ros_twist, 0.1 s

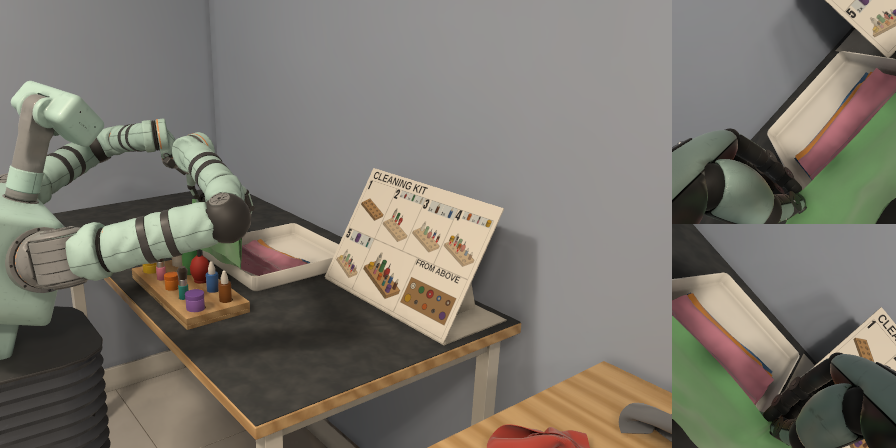R 550 -89 975, 1 -1 -100, 100 1 1, 0, tips 9 40 102, 19 44 105, 4 53 104. L 549 109 976, 1 0 -100, -100 -1 -1, 0, tips 15 -37 104, 18 -48 105, 3 -41 105. Base. Camera -104 -1441 1461, 54 78 -32, 82 -57 0

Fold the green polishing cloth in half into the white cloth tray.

right_twist: {linear: {x: 0.000, y: 0.005, z: -0.078}, angular: {x: 0.00, y: 0.00, z: 0.00}}
right_gripper: {position: 0.000}
right_thumb: {thumb_x: 0.000, thumb_y: 0.000, thumb_z: 0.000}
right_index: {index_x: 0.000, index_y: 0.000, index_z: 0.000}
right_middle: {middle_x: 0.000, middle_y: 0.000, middle_z: 0.000}
left_twist: {linear: {x: -0.005, y: 0.005, z: -0.079}, angular: {x: 0.00, y: -0.01, z: 0.04}}
left_gripper: {position: 0.001}
left_thumb: {thumb_x: 0.000, thumb_y: 0.000, thumb_z: 0.000}
left_index: {index_x: 0.000, index_y: 0.000, index_z: 0.000}
left_middle: {middle_x: 0.000, middle_y: 0.000, middle_z: 0.000}
cmd_vel: {linear: {x: 0.000, y: 0.000}, angular: {z: 0.00}}
